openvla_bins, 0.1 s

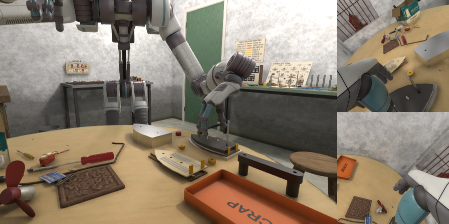R -310 -246 523, 0 98 21, 25 20 -95, 119, tips 21 -14 152, 30 130 154, 6 130 155. L 167 55 725, -1 98 22, 76 -14 64, 111, tips 21 8 153, 30 -123 155, 6 -124 154. Base. Camera 291, 0 -98 -21

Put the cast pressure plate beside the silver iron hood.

128 128 128 128 128 128 255 128 128 128 128 128 128 128 128 128 128 139 131 128 128 128 236 128 129 127 128 128 128 128 130 128 128 128 128
